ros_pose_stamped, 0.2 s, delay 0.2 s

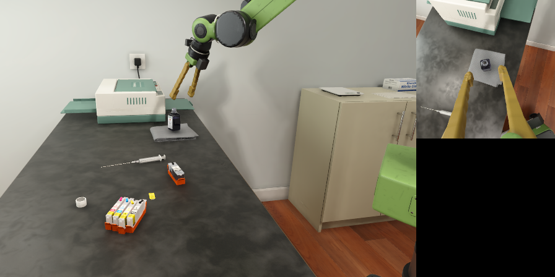R 29 -843 167, -14 -48 -87, -96 28 0, 63. Camera 923 -178 383, -80 -50 -33, -53 85 3
pose: {position: {x: 0.0285, y: -0.8433, z: 0.1672}, orientation: {x: 0.582, y: -0.771, z: 0.155, w: 0.207}}
gripper: {position: 0.0632}

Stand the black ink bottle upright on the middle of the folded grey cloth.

finished: true
